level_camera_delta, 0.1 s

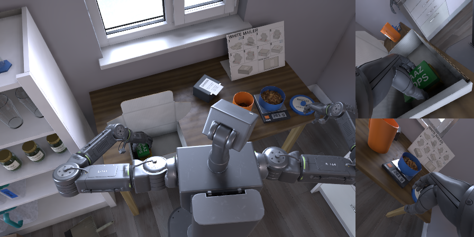R 604 1131 784, -3 100 4, -38 -5 93, 47, tips 13 10 105, 18 68 105, 3 70 105, -11 70 102, -22 69 93. L -208 1189 661, 0 100 0, -95 0 -30, 61, tips 13 2 105, 18 -71 106, 3 -71 105, -11 -71 102, -23 -68 91. Base. Camera 1261, -3 82 57, 100 3 0

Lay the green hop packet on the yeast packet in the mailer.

R519523568498519499501t500499500i500502500m500500500r500500500l498503499 L496457498500498500512t500503500i500491500m500489500r500491500l500489499 B500500500
